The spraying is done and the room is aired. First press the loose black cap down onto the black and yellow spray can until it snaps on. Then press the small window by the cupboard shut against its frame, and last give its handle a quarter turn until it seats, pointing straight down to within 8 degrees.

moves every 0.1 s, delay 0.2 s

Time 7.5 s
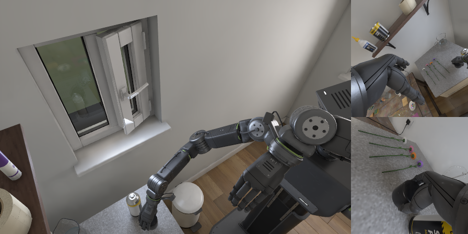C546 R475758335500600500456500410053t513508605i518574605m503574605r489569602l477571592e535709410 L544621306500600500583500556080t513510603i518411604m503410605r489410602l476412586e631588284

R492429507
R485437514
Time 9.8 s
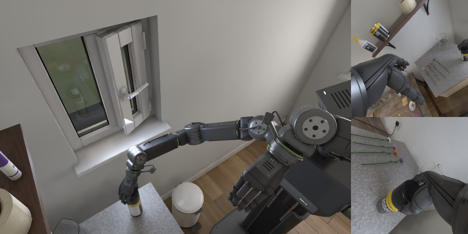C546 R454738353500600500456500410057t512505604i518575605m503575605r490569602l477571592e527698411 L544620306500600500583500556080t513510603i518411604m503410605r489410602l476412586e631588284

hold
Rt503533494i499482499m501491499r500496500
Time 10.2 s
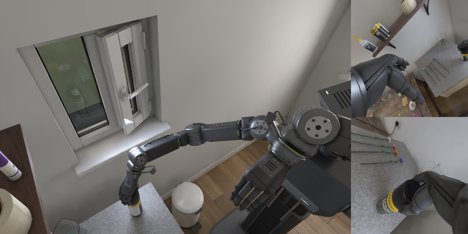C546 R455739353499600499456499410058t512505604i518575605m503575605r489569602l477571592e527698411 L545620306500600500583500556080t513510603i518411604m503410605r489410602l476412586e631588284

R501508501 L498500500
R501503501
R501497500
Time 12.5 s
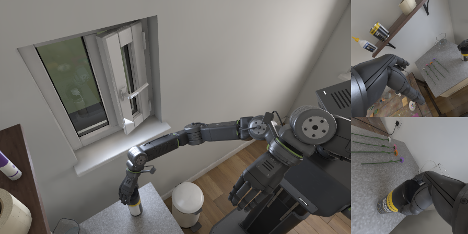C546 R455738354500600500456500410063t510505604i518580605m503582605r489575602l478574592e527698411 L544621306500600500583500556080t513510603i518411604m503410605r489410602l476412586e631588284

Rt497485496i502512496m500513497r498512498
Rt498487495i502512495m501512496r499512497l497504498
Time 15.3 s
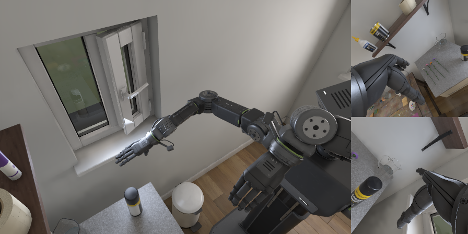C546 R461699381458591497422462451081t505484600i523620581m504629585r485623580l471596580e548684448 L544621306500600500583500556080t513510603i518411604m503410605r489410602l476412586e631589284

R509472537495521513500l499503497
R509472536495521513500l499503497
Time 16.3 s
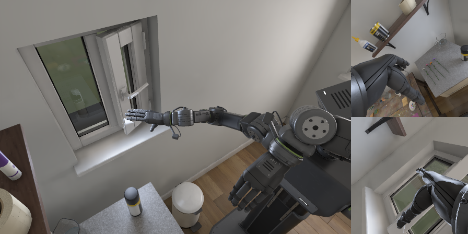C546 R465676407431570516429430500081t505484600i523620581m504629585r485624579l469601575e559703444 L544621306500600500583500556080t513510603i518411604m503410605r489410602l476412586e631588284

R495475538495520512500l499503497
R482482538496515509500l499502497
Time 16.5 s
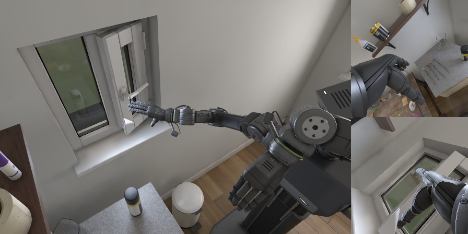C546 R466671413428566522435425510081t505484600i523620581m504629585r485624579l469602574e558705442 L544621306500600500583500556080t513510603i518411604m503410605r489410602l476412586e631588284

R471489536498510506500
R465495532499506503500l499502497
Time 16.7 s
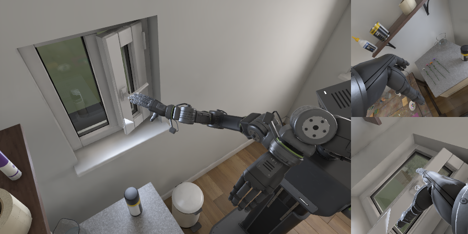C546 R465667419426561528442421519081t505484600i523620581m504629585r485624579l468604572e557706441 L544621306500600500583500556080t513510603i518411604m503410605r489410602l476412586e631588284

R465498527500504501500e486487500
R469500522500504500500e487486501
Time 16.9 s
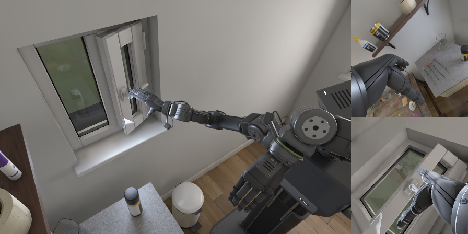C546 R460665425426559531445419522081t505484600i523620581m504629585r485624579l468603572e555705440 L544621306500600500583500556080t513510603i518411604m503410605r489410602l476412586e631588284

R473500519500504500500
R475501518500505500500
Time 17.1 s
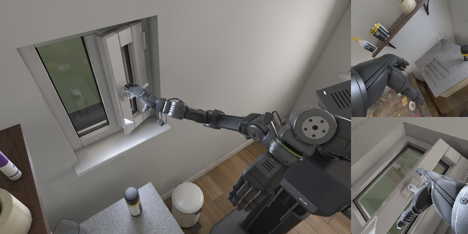C546 R453665430426559533446419524081t505484600i523620581m504629585r485624579l468604571e552702441 L543621306500600500583500556080t513510603i518411604m503410605r489410602l476412586e631588284

R476501519500505500500m499500501
R476501519499505499500m498500501
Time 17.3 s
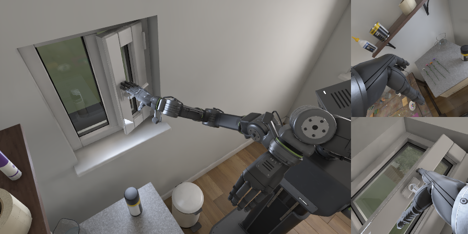C546 R449665433427558535447419525081t505484600i523620581m504629585r485624579l468604571e550700441 L544620305500600500583500556080t513510603i518411604m503410605r489410602l476412586e631588284

R478501519499505499500
R482501518499504499500m497499501
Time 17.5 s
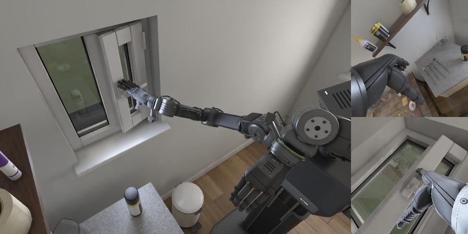C546 R446665436427558537448419526081t505484600i523620581m504630585r485624579l467605570e548699440 L544620305500600500583500556080t513510603i518411604m503410605r489410602l476412586e631588284

R487501516499503499500m497503496r500501499
R490501514m498503495r500502497
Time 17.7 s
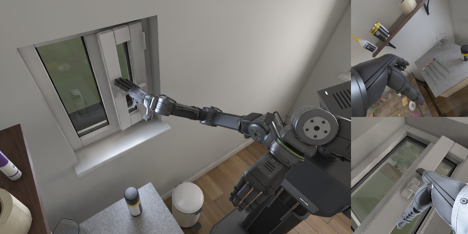C546 R442665439428558539449419528081t505484600i523620581m503630585r485624579l467605570e547697440 L544621306500600500583500556080t513510603i518411604m503410605r489410602l476412586e631588284

R491500512499502499500m499503495r500503496e495491502
R492500512m499503495r497503496
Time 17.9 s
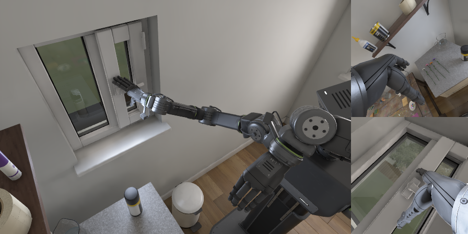C546 R441665440429558540449418528081t505484600i523620581m503631584r486625577l467605570e546697439 L544621306500600500583500556080t513510603i518411604m503410605r489410602l476412586e631588284

R494501511498501498500m499504495r494502496
Rm497504495r491500499
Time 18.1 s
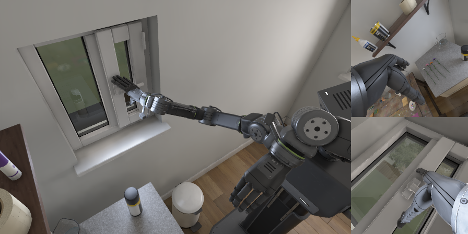C546 R440664441428556541451417527081t505484600i523620581m505631583r488627575l467605570e546696440 L545620304500600501583500556080t513510603i518411604m503410605r489410602l476412586e631588284

Rm494503495 L498500505
R496502508m492501497r490499501
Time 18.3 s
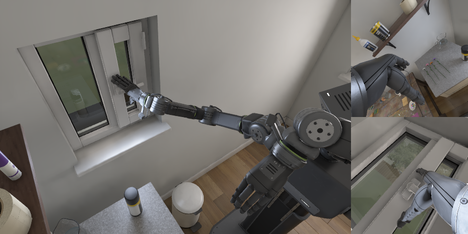C546 R440664441428555542451417526081t505484600i523620581m506634579r488628574l467605570e546696440 L544621304500600501583500556080t513510603i518411604m503410605r489410602l476412586e631588284

Rm491501497r491498503
Rm491502496r491496505
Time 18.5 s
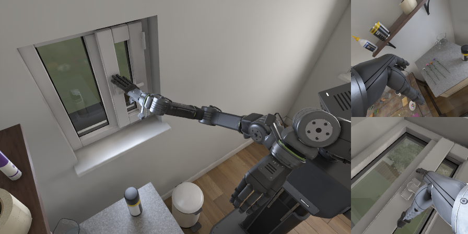C546 R440665441428555543452416526081t505484600i523620581m505634579r488628574l467605570e546696440 L544621304500600501583500556080t513510603i518411604m503410605r489410602l476412586e631588284

R498502508m491502495r491494507
R505504500r491492510
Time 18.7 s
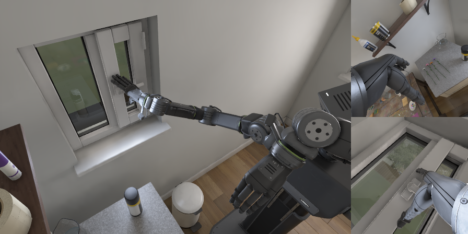C546 R440664441428555543452416526081t505484600i523620581m503633580r486628574l467605570e546696440 L544621304500600501583500556080t513510603i518411604m503410605r489410602l476412586e631588284

R514506494495500495500m495501497r492491511
R528508498496502492500m500501498r492491511
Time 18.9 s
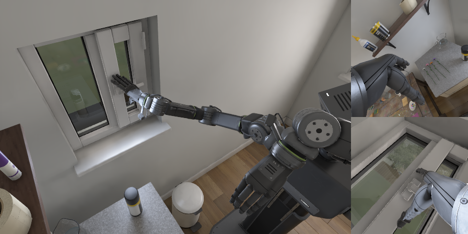C546 R440664441428555543451416526081t505484600i523620581m499634578r486627576l467605570e546696440 L544621304500600501583500556080t513510603i518411604m503410605r489410602l476412586e631588284

R540507507498504489500m507501499 L501499503
R548504517501505487500m507499502r500499501
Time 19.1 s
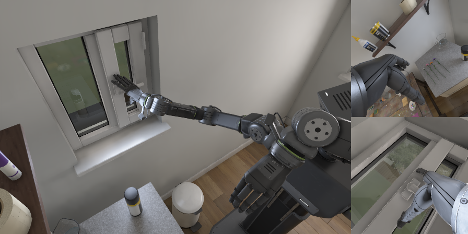C546 R443666441430558542449418527081t505484600i523620581m497634579r481621582l467605570e547697440 L543621306500600500583500556080t513510603i518411604m503410605r489410602l476412586e631588284

R550503521502506486500m504499502r505503496e522508511 L504499497
R541509519501505488500m501498502r506504496
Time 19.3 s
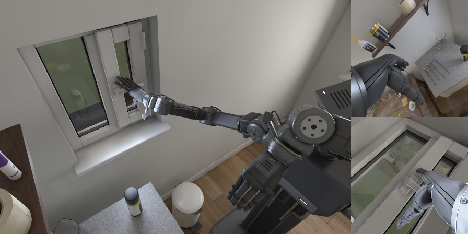C546 R448667443433561543446421529081t505484600i523620581m501634580r478618586l467605570e550700441 L543621307500600500583500556080t513510603i518411604m503410605r489410602l476412586e631588284

R527516515500504492500m500499501r504502498
R514523511499503496500m500498503
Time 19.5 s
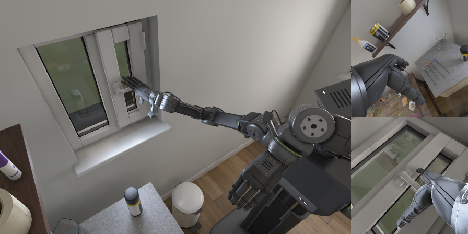C546 R457668446440565546441425529081t505484600i523620581m503632582r483621582l467605570e554701443 L544620306500600500583500556080t513510603i518411604m503410605r489410602l476412586e631589284

R505525507497502500500m500498503r501500500
R499525501494503504500
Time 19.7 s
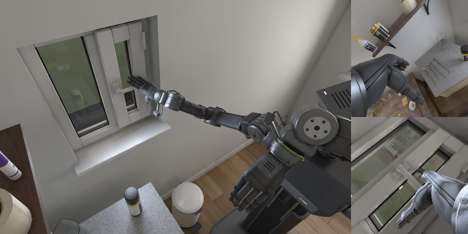C546 R460671448443567547439427531081t505484600i523620581m503631583r484622582l467605570e557703443 L544620305500600500583500556080t513510603i518411604m503410605r489410602l476412586e631589284

R496524497491503508500m500499501
R492529494488504510500i499498503m500501499l499500500
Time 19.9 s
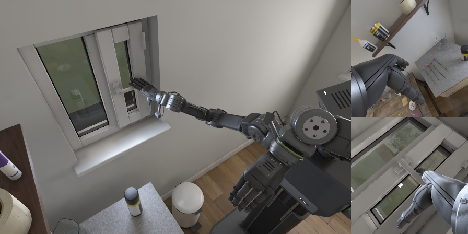C546 R460674449442567546441426533081t505484600i523622579m503630584r485622581l467607567e558706441 L544620306500600500583500556080t513510603i518411604m503410605r489410602l476412586e631589284

R489534493485504512500i498495506m500500499r501496504
R485534491483504513500i498492509m500499501r500493508l502497505e500525473
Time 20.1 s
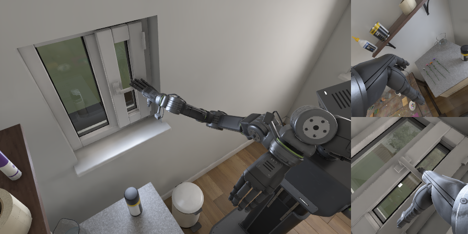C546 R460676448439566544446425537081t505484600i523624577m504632581r485625577l465608564e558708439 L545620305500600500583500556080t513510603i518411604m503410605r489410602l476412586e630588284

R482532489481504515500i497492510m500498503r500491510l504495508e498524470
R480530487479503515500i497492510m499498504r499493508l505494509
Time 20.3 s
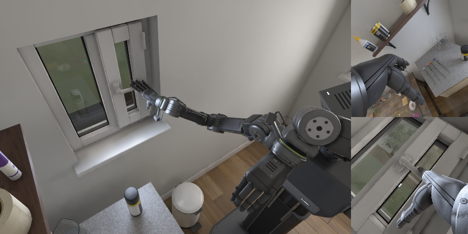C546 R458679446435564541453424544081t505484600i523625576m504635578r486624578l465608564e558712435 L545620305500600500583500556080t513510603i518411604m503410605r489410602l476412586e630588284

R479528486478503515500i497492510m498497505r498494507l505494508
R478526485478503515500i496492510m497495507r497496505l506494508
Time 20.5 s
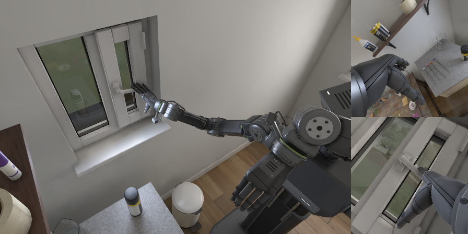C546 R456681444430561536461424552081t505484600i524625576m505634578r486623579l466607566e557715431 L545620306500600500583500556080t513510603i518411604m503410605r489410602l476412586e630588284

R476524484478503515500i495492510m497493509r496496505l506494508
R475522483477502515500i494492510m496493509r496496505l507494507
